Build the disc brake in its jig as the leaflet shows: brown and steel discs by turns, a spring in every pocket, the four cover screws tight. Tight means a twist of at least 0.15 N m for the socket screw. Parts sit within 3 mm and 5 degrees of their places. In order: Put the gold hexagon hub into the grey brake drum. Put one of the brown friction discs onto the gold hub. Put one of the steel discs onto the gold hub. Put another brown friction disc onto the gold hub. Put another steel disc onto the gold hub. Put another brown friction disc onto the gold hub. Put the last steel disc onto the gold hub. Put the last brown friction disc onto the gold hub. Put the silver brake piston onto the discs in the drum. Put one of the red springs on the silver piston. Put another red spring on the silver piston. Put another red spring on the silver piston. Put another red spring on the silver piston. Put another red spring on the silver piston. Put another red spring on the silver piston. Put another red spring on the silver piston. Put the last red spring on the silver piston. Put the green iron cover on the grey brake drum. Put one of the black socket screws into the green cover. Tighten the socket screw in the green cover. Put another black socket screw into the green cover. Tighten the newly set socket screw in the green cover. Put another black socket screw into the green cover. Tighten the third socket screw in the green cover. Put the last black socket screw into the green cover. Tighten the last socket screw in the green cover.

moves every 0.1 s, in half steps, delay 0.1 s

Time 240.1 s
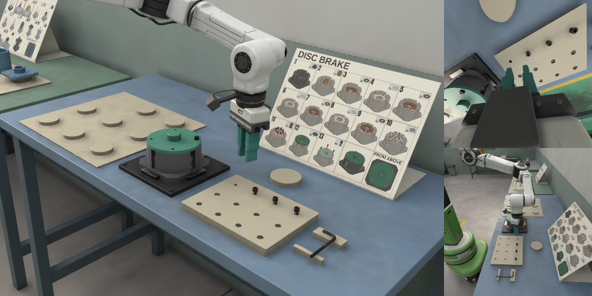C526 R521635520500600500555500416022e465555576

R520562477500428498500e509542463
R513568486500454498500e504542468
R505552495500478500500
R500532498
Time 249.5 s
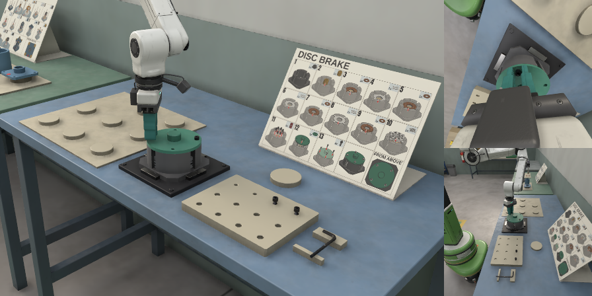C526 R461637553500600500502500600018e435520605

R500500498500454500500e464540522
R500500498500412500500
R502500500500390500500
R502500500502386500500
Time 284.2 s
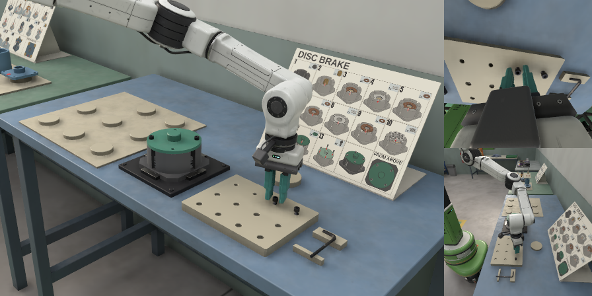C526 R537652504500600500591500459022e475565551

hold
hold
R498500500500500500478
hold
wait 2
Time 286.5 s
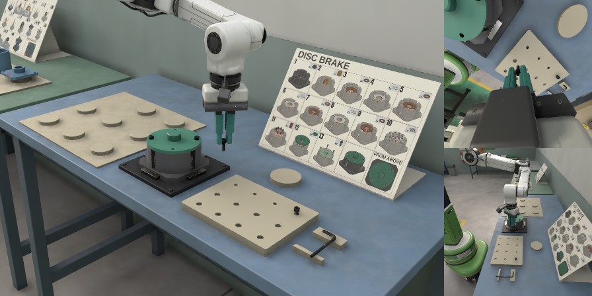C526 R504625523500600500598500519012e458551586

R401502554500446502500e416508562
R412504548500454502500e420514551
R433508537500466502500e418562528
R448510530502472502500e408616506
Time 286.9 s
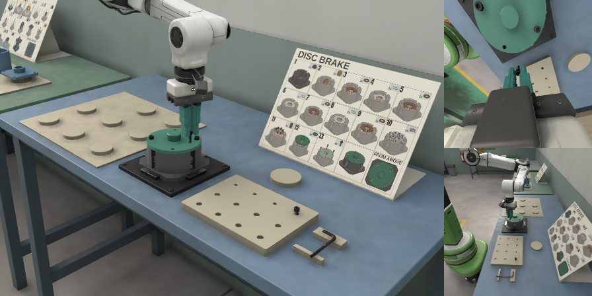C526 R485625533500600500586500552012e440553600

R453512526502474500500e405630487
R466518518502482500500e432590484
R482526509500490500500e461546489
R493522503
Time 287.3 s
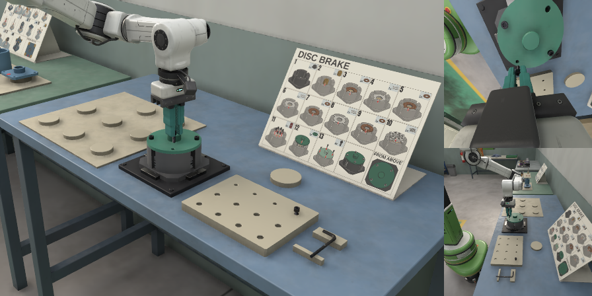C526 R477629538500600500576500564012e422575599

R498514502500498500500
hold
R500502500
hold
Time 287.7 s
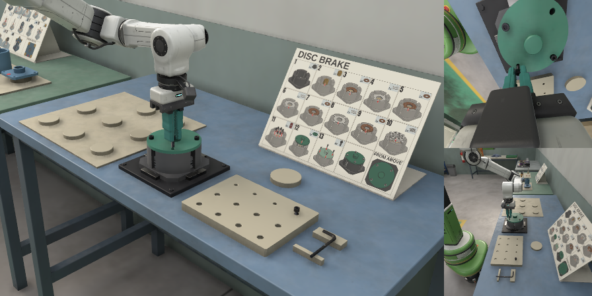C526 R476632538500600500575500566012e419578599

hold
R500506500
R500514500
R500518500
R500520500
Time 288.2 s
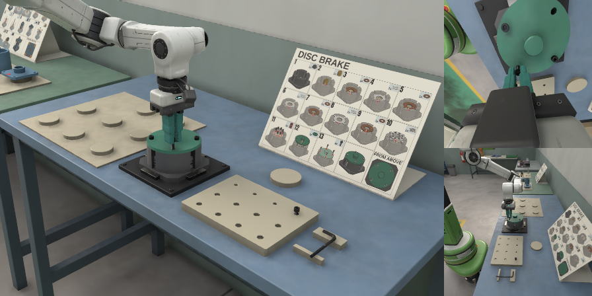C526 R476634538500600500575500566012e419579598

R500518500
R500516498
hold
hold
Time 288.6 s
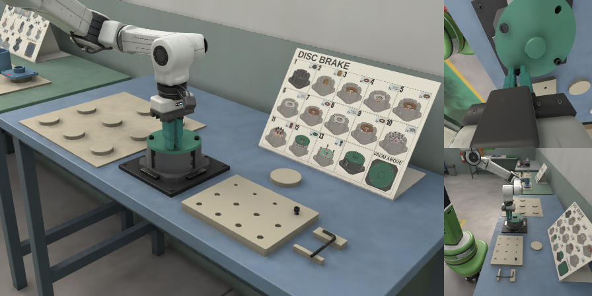C526 R476637538500600500575500566012e418580597

R500502500500546500500e512474512
R500502500500594500500
R500502500500614500500e529442521
R500502498500614500500
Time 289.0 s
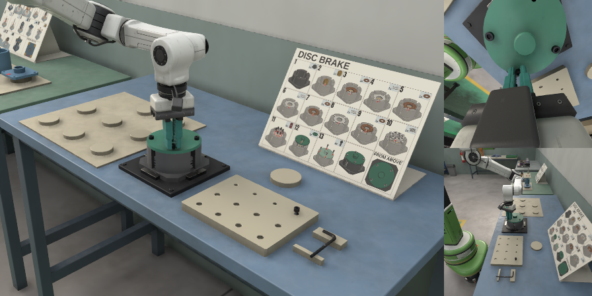C526 R476637538500600500596500528012e420575600

R498502500500614500500e530444515
R498502500500614498500
R498502500500614500500e529448509
R498502500502616500500
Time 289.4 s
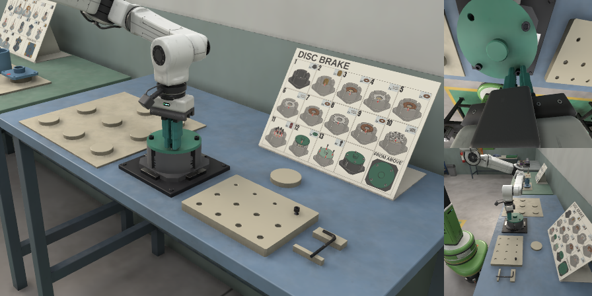C526 R476637538500600499585499448012e426564603

R498502500500616500500e530450501
R498502500500614500500
R498502500500614500500e527454499
R498502500502614500500
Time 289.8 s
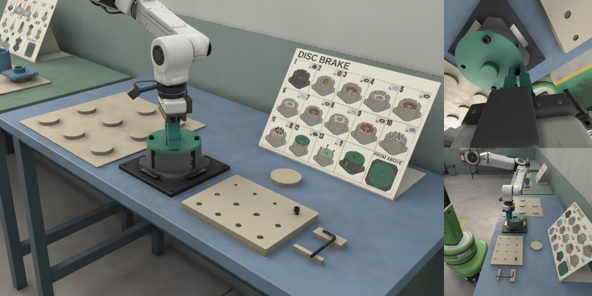C526 R476637538500600500518499402012e432554604

R500502500502614500500e529456495
R500502500500616500500
R500502500500616500500e526458492
R500502500500614500500
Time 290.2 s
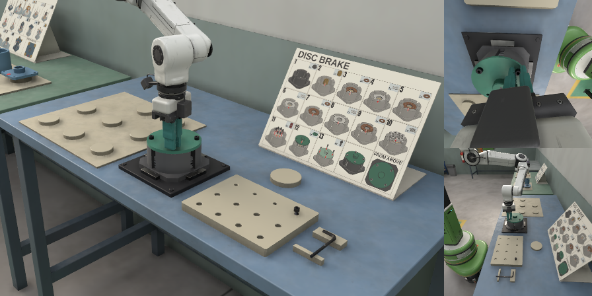C526 R476637538500600500439500421012e437544603

R500502500500614500500
R500502500500614500500e525468486
R500502500500614500500
R500502500500614498500e522464488
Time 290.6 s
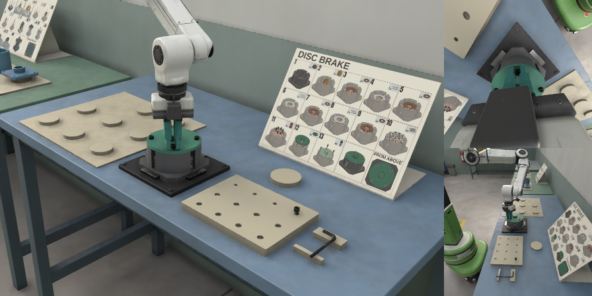C526 R476637538500600499400500493012e442537601

R500502500500614498500
R500502500500614500500
R500502500500614500500e521476483
R500502500500614498500
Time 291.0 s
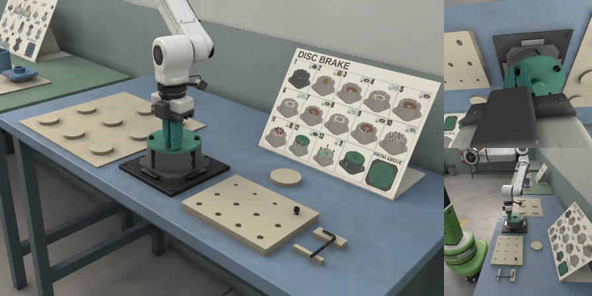C526 R476637538500600499428500569012e446530599

R500502500500614498500
R500502500500608500500
R500502500502568500500
R500500500500526500500
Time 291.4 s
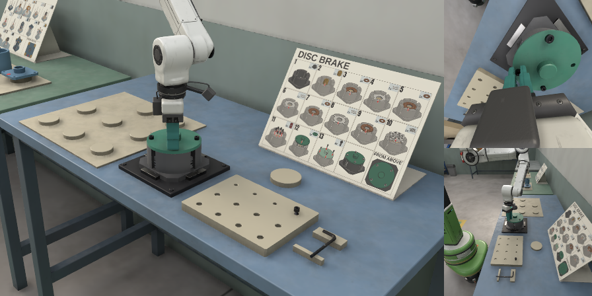C526 R476637538500600500497500600012e449526596

R500500500500504500500
hold
R500500500500500500515
R500500500500500500506
hold
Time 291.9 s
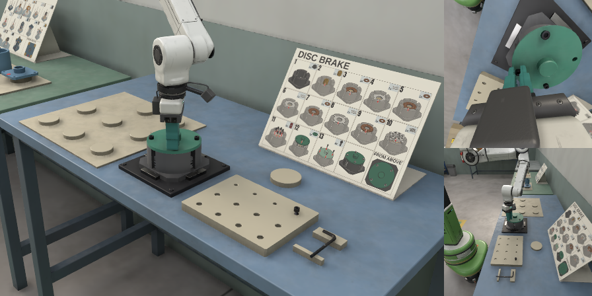C526 R476637538500600500502500600012e450525596

hold
hold
hold
R500500500500492500500
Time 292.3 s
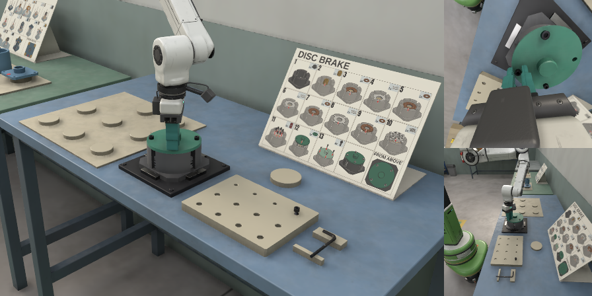C526 R476637538500600500502500600018e450525596

R500500498500454500500
R498500498500412500500
R498500500500390500500
R500500500500386500500e483528515
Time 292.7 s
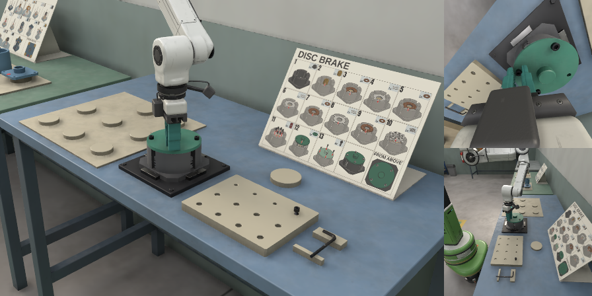C526 R476637538500600500460500592018e448528597

R500498500500386500500
R500498500502386500500
R500500500502386500500e484532509
R500500500500386500500
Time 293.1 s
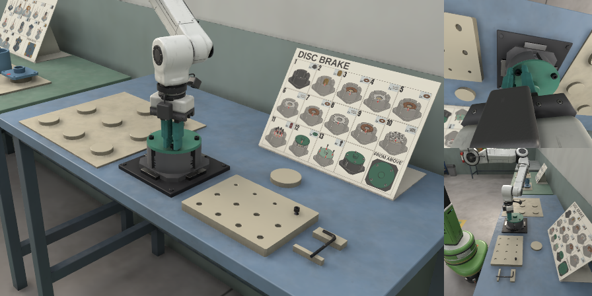C526 R476637538500600500405500532018e444534600

R500500500500386500500e480530511
R498500500500386500500
R500500500500386500500e481532507
R500500500500386500500
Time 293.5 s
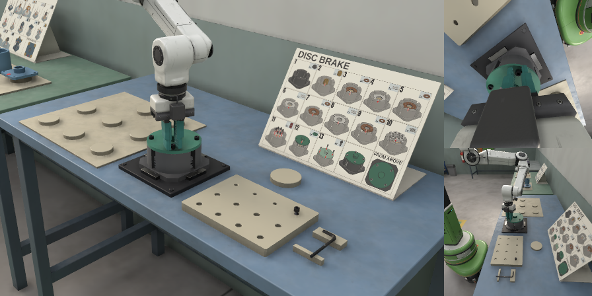C526 R476637538500600500413500451018e439541602

R500498500500386500500
R498498500500386500500e475542504
R498498500500386500500
R500500498500386500500e478542500
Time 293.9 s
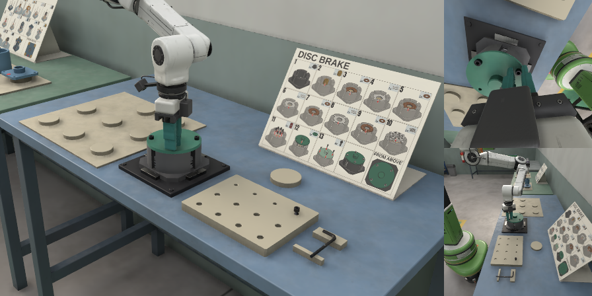C526 R476637539500600500478500402018e434550604

R500500500500386500500
R500500500500386500500e476544496
R498500500500386500500
R500500500500386500500e475548492
